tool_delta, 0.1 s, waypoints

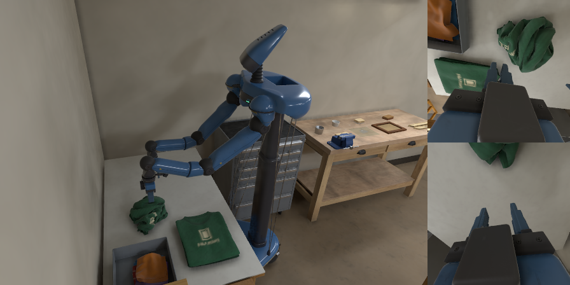R -358 1056 1467, 0 100 0, -97 0 -23, 50. L -305 967 1141, 0 100 0, -32 0 95, 12. Base. Camera 1206, 1 48 88, 100 -3 0

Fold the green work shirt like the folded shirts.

R507502501499500499500 L500500500501500501500 B500500500
